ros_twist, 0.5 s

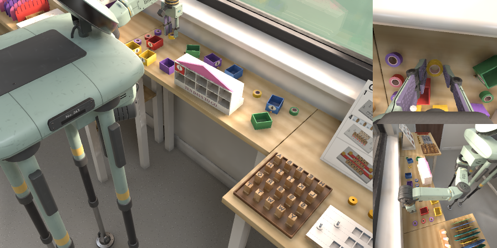R 762 298 954, 0 0 -100, 10 -100 0, 34. Base. Camera -265 -789 1862, 51 48 -71, 70 -71 2

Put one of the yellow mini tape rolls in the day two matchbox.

twist: {linear: {x: -0.192, y: -0.037, z: 0.039}, angular: {x: 0.00, y: 0.00, z: 0.02}}
gripper: {position: 0.032}
cmd_vel: {linear: {x: 0.000, y: 0.000}, angular: {z: 0.000}}
